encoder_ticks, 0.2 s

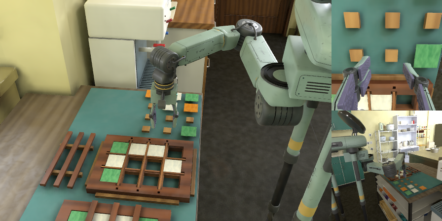R joints 80 98 -81 131 -78 91 -43, 572 -84 828, 0 0 -100, -100 -7 0, 60. Torso joints 584. Base. Camera 401 808 1557, 15 -79 -60, -98 -18 0
2960,3164,1124,3539,1157,3087,1563,60,584,0,0,2048

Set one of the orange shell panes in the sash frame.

3060,3152,1133,3552,1154,3102,1477,60,584,0,0,2048
